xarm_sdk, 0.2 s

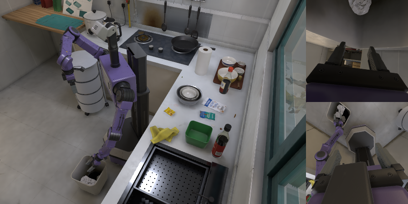R 358 12 984, 0 0 -100, 0 -100 0, 94. L 446 217 289, 74 -3 -67, 4 100 0, 60. Base. Camera 336 1197 1899, -31 -64 -70, -91 42 2
right.set_servo_cartesian([358.4, 12.4, 984.2, -180.0, 0.0, 0.0])
right.set_gripper_position(850)
left.set_servo_cartesian([446.0, 217.0, 289.3, -179.9, 48.1, 177.8])
left.set_gripper_position(539)
base.move(0.0, 0.0, 0.0)

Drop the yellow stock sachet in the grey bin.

right.set_servo_cartesian([358.4, 12.5, 984.2, -180.0, 0.0, 0.0])
left.set_servo_cartesian([447.4, 216.9, 303.1, -179.8, 48.1, 178.0])
left.set_gripper_position(533)
